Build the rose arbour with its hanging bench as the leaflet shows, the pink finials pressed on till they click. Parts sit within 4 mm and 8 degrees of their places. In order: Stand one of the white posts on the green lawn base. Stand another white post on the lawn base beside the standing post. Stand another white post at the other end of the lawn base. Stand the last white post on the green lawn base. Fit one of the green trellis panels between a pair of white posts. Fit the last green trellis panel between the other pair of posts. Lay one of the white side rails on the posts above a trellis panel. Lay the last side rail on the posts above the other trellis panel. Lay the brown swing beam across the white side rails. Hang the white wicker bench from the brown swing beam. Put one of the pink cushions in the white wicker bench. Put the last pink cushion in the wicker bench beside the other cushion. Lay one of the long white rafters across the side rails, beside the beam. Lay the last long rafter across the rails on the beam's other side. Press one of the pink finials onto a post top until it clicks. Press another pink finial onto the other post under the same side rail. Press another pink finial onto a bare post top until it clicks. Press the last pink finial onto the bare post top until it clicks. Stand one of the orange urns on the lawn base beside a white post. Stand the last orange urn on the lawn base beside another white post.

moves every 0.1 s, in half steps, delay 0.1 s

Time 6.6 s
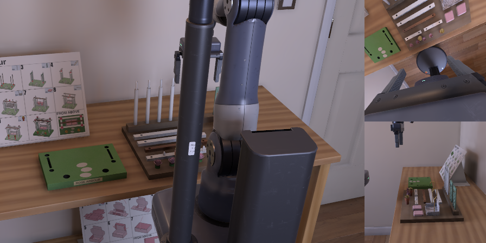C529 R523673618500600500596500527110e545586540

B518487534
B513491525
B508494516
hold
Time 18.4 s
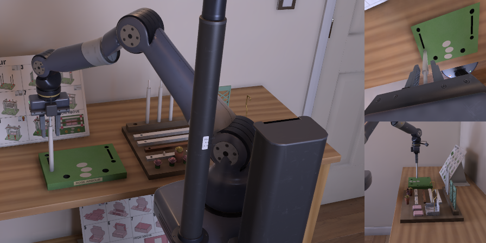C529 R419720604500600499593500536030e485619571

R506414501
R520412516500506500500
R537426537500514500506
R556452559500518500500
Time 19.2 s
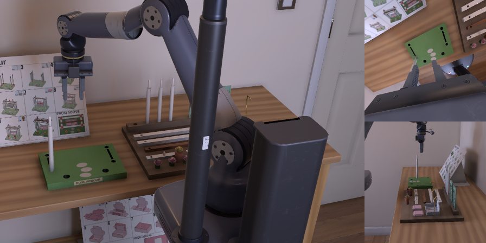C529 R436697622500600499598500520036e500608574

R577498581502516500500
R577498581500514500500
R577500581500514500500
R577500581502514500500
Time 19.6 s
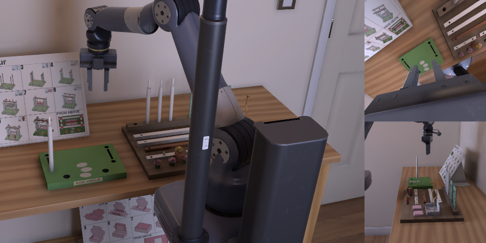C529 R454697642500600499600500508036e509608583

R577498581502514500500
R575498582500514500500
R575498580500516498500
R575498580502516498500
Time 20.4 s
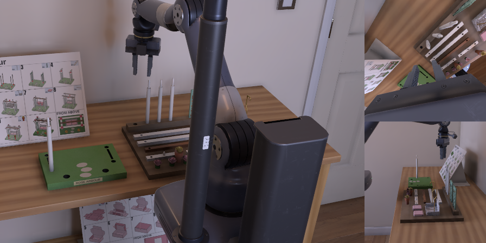C529 R486699676500600499599500487036e520617602

R526520527
R510512508502502500500
R504504501
hold
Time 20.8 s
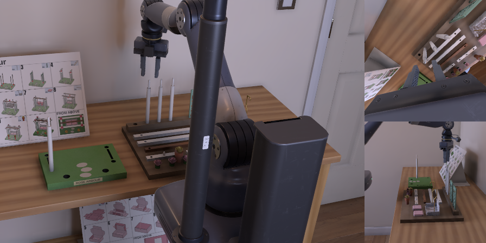C529 R490702680500600499599499485036e521619604

hold
hold
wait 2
R502514498
R500534500
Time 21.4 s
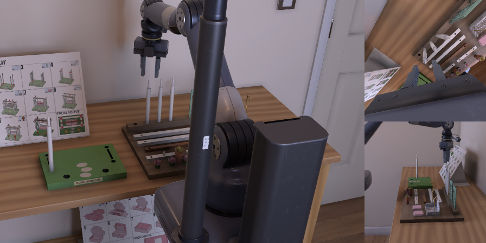C529 R490702680500600499599499485036e521619604

R500554500
R500566500
R500566500
R500556500
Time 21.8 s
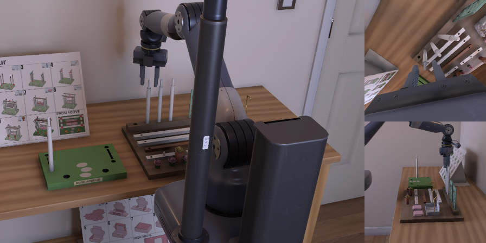C529 R489713680501600499599499485036e520623607

R502542498
R502528498
R502512500
R502502500
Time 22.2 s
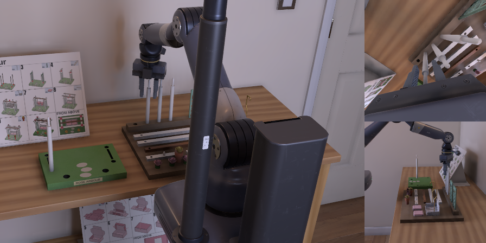C529 R489723680501600499599499485036e519627609

hold
R502498500500502500473
hold
R502498498500500500500
hold
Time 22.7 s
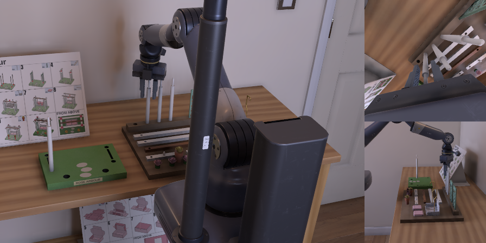C529 R489723680501600499599499484026e519627609

hold
hold
R502498500
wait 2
R502476498
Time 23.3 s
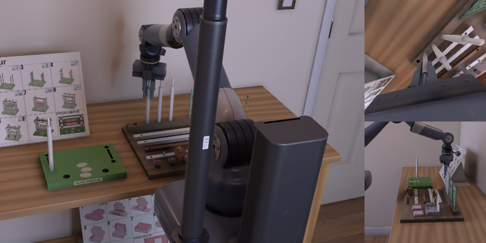C529 R489723680501600499599499484013e519627609

R502452498
R502430498
R499424496
R484436485500494500500
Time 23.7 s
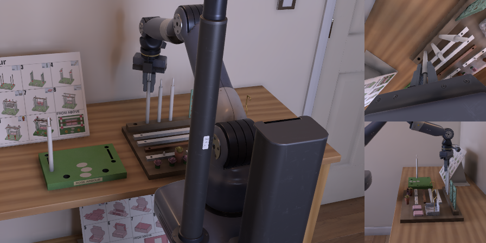C529 R489712680501600500599499484013e520622606

R465458471500488500500
R441482454500486500500
R424494443500484500500
R417502439500484500500
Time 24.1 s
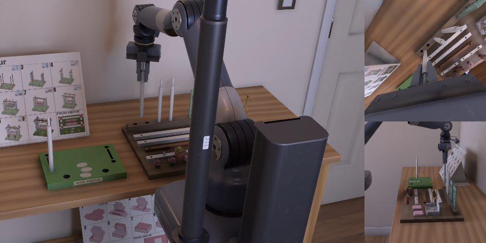C529 R479705673501600500600499493013e515618600

R419506438498484502500
R419508438498484502500
R418506436500484500500
R419506438500484500500
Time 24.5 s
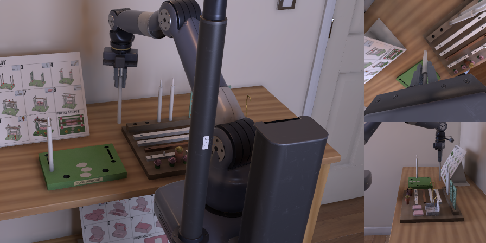C529 R461706660500600499600500505013e506618595

R419506440500486502500
R419506438500486502500
R416506437500484500500
R416506437500484500500
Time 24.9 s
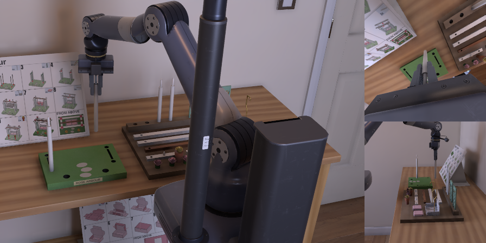C529 R445708649500600500599500515013e500619590

R419506438500484502500
R421504440500484502500
R419506438498484500500
R424512443498486500500
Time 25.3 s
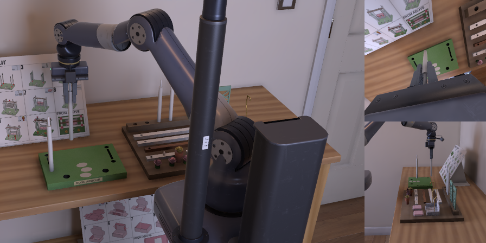C529 R426710636501600500596499527013e490624585

R436518451500488502500
R458522466500492502500
R477522480
R492512493500498500500
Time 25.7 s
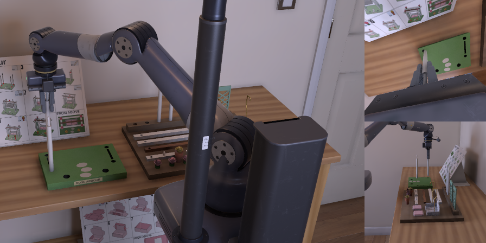C529 R411714625501600500594500535013e480633581

hold
R504498499
hold
hold
hold
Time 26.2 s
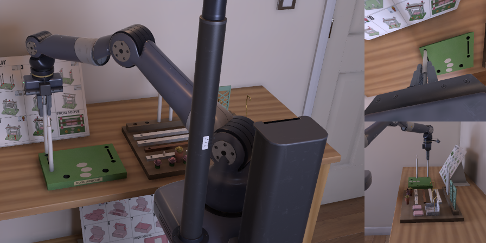C529 R410716625501600500593499536013e480634581

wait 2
R502502498
R502506498
R502510498
R502514500
R502518500
